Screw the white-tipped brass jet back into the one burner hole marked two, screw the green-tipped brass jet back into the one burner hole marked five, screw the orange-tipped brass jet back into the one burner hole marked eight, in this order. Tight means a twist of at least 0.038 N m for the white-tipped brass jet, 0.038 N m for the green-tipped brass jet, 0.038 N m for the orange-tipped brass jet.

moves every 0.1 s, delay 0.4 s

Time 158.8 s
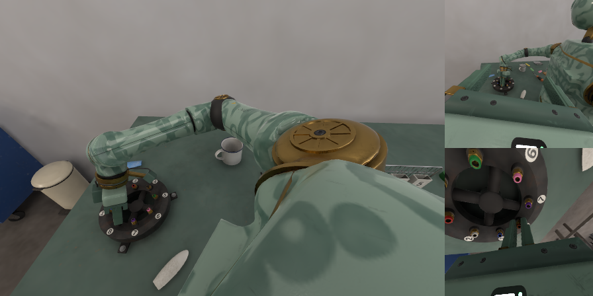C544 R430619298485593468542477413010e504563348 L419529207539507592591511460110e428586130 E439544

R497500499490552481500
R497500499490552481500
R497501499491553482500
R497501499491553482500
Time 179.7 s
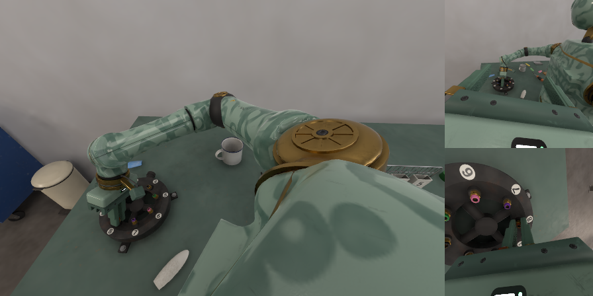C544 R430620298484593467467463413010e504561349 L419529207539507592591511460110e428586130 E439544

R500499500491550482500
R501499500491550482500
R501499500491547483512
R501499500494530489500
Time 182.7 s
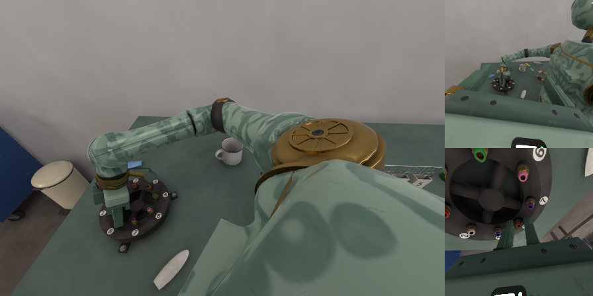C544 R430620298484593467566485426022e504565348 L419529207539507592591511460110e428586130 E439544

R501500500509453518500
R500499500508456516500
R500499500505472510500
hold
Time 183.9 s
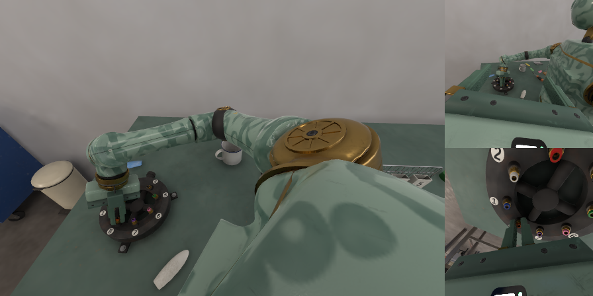C544 R430620298484593467583531547010e505571346 L419529207539507592591511460110e428586130 E439544

hold
R500500499496521493500
R500500499492542485500
R500499499491550482500
R500499499491551481500
R500499499490551481500
R500499499490551482500
R500499499491551482500
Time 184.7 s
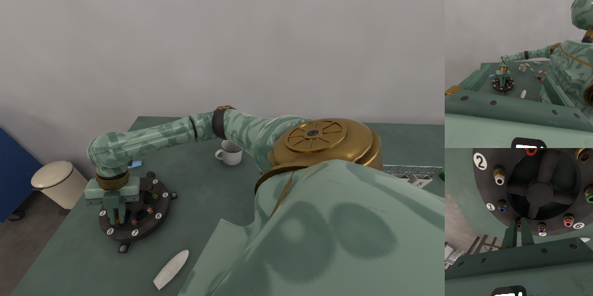C544 R430620298484593467595523519010e505570347 L419529207539507592591511460110e428586130 E439544

R500499499491551481500
R500499499490551481500
R500499499490551482500
R500499500490550482500
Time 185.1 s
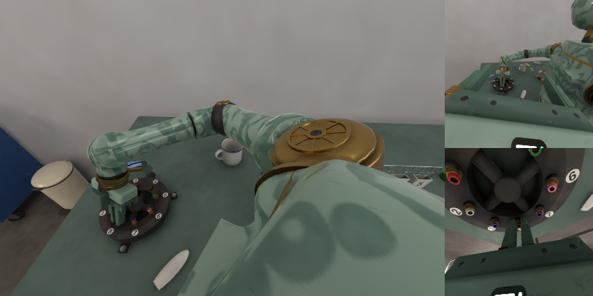C544 R430620298484593467584495446010e505567348 L419529207539507592591511460110e428586130 E439544

R500499500490550482500
R500499500491551482500
R500499500491551481500
R500499500490551481500
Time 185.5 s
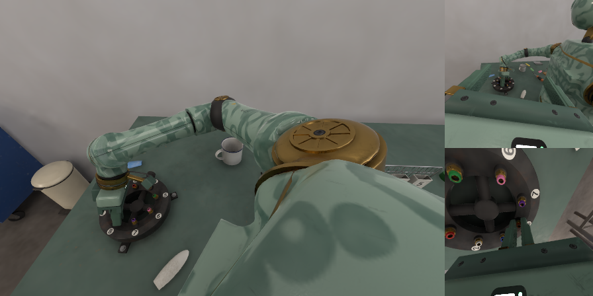C544 R430620298484593467519470406010e504564349 L419529207539507592591511460110e428586130 E439544

R500499500491549483500
R500499500493539486500
R500499500494529489500
R500499500495525491500
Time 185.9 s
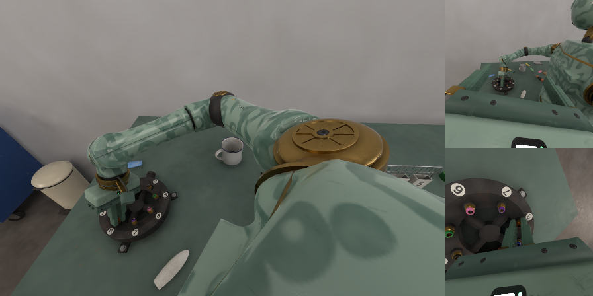C544 R430620298484593467443464426010e503560349 L419529207539507592591511460110e428586130 E439544

R500499500496524492500
R500499500496524492500
R500499500495524492500
R501499500495524491500
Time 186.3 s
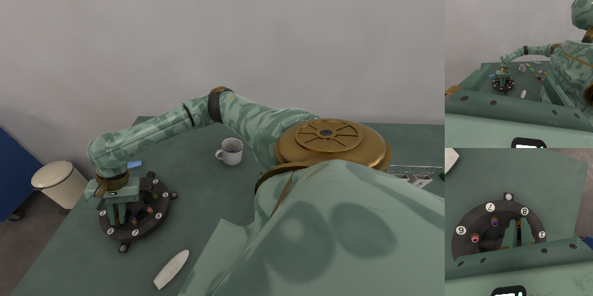C544 R430620298485593467406476475010e503558350 L419529207539507592591511460110e428586130 E439544

R501499500496523492500
R501499500498514495500
R501499500499505498504
hold
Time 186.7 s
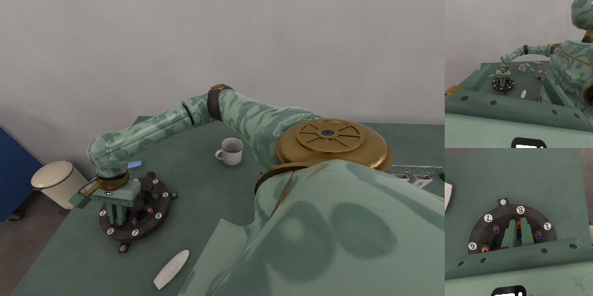C544 R430620298484593467402487511010e503557350 L419529207539507592591511460110e428586130 E439544

hold
hold
hold
R501500501500500500511
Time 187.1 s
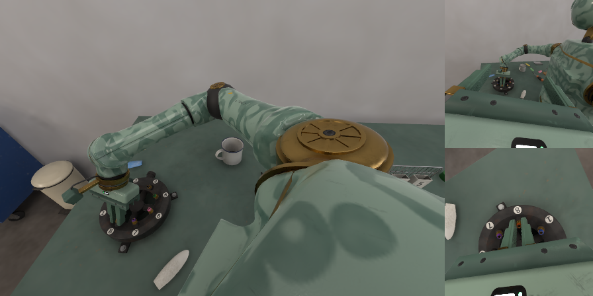C544 R430620298484593467406495532011e502556350 L419529207539507592591511460110e428586130 E439544

hold
R500499500
hold
hold
hold
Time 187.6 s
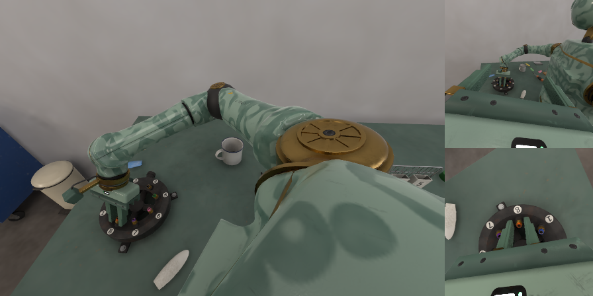C544 R430620298484593467406495532022e502556350 L419529207539507592591511460110e428586130 E439544

R502492502
R503482504
R502468503
R501457500500500500523
R500453498
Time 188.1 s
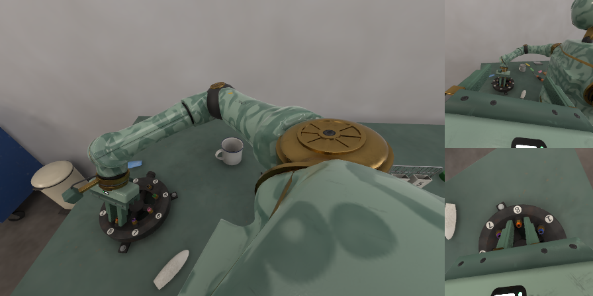C544 R430620298484593467406495533022e502556350 L419529207539507592591511460110e428586130 E439544

R499455496
R499464496
R500474497
R500487498
